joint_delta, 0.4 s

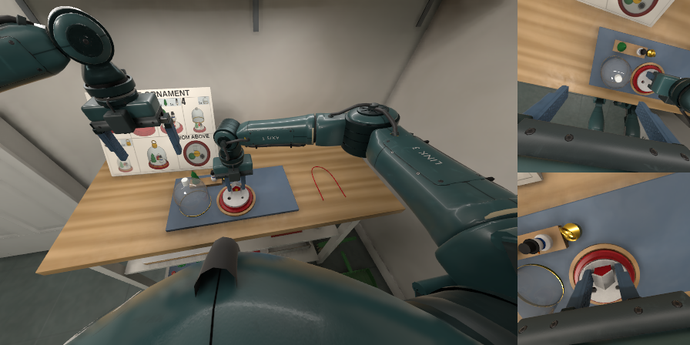R joints 83 11 -99 80 -95 79 -110, 478 -1 51, 1 1 -100, 0 -100 -1, 36. L joints 104 43 -89 101 102 -98 60, 451 178 252, 0 0 -100, 0 -100 0, 110. Torso joints 341. Base. Camera 108 -14 508, 67 -12 -73, -17 -99 0

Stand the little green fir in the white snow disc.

R524507516514519525512500 L473480489473473523488455 B500500500
